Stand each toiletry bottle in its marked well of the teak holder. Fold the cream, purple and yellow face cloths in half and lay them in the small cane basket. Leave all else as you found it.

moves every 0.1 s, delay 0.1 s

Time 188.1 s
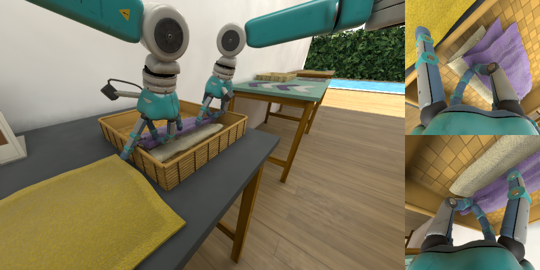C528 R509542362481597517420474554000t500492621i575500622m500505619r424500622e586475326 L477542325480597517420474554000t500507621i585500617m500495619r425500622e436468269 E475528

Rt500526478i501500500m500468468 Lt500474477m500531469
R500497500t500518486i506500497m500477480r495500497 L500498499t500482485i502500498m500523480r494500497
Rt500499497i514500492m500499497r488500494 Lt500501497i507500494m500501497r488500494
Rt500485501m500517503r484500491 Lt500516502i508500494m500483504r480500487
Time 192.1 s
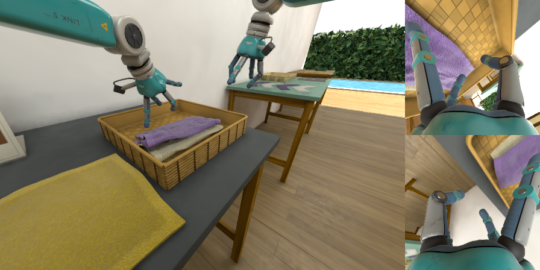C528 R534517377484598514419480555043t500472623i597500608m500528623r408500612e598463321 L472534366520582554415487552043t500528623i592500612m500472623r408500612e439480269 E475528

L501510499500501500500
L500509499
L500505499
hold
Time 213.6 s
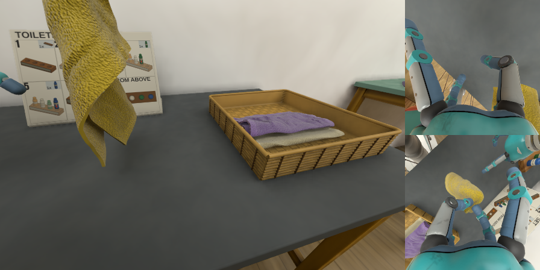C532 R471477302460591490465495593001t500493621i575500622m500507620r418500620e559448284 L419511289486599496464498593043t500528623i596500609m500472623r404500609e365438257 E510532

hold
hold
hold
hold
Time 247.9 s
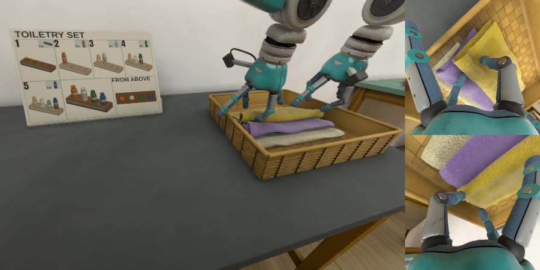C532 R583536349493597525464474590036t500475623i594500610m500525623r407500611e618473270 L535536337493596526463473589038t500526623i596500608m500474623r406500611e472467300 E510532

R502497491496500499500t500489500i502500499m500512500 L502497491496500499500t500511500m500489500r498500498
R503496487494500499500t500491500 L503496487494500499500
R503495485492500498500 L504496485493500498500
R503493485492500498500 L504494484492500498500r498500498
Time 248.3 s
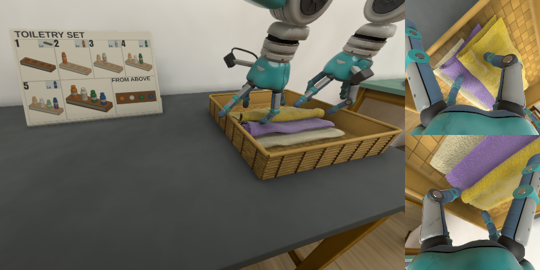C532 R584535345495598518464481591058t500464623i596500609m500536623r407500611e618472270 L537535333495598519463480591058t500536623i596500608m500464623r407500612e472467300 E510532

R503490486492500498500e499490501 L503491486492500498500
R503481487492500498500 L503481487492500497500r498500498
R502469488492499498500 L502470488492500498500r498500498
R502459491494499499500 L501460491494500498500r498500498
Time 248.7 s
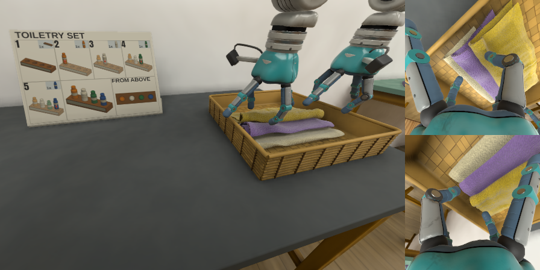C532 R586530339498600506463494593060t500463623i596500609m500537623r407500611e618467270 L538530327498600507462493592060t500537623i596500608m500463623r409500613e471465301 E510532

R504455494495500499500 L499455492495500499500
R505456496 L497455494497500499500
R504460498 L496460496
R504468500 L496468497
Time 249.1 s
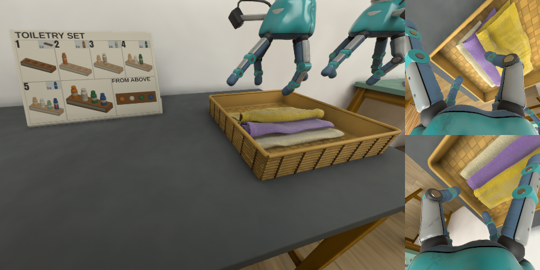C532 R588514337500600500463499593060t500463623i596500609m500537623r407500611e617460270 L538514324500600501462499593060t500537623i596500608m500463623r410500614e469457301 E510532

R503477500e497487500 L497477498
R501487500 L498487499
hold
R500498499 L500498499
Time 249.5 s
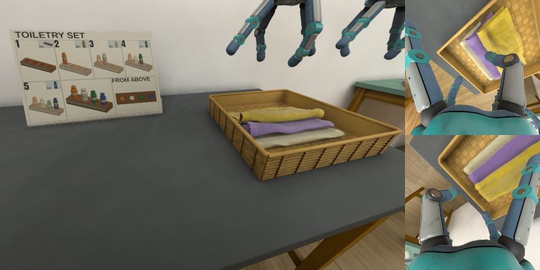C532 R589503338500600500464500593060t500463623i596500609m500537623r407500611e616455270 L537504324500600501462499593060t500537623i596500608m500463623r410500614e467452301 E510532

hold
hold
hold
hold
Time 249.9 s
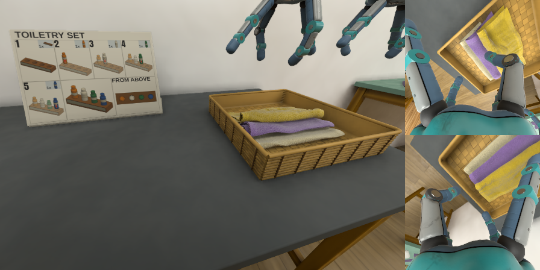C532 R589503338500600500463500593060t500463623i596500609m500537623r407500611e616455270 L537503324500600501462499593060t500537623i596500608m500463623r410500614e467452301 E510532

hold
hold
hold
hold
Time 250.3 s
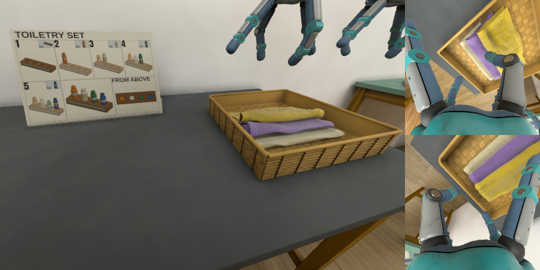C532 R589503338500600500463500593060t500463623i596500609m500537623r407500611e616455270 L537503324500600501462499593060t500537623i596500608m500463623r410500614e467452301 E510532

done
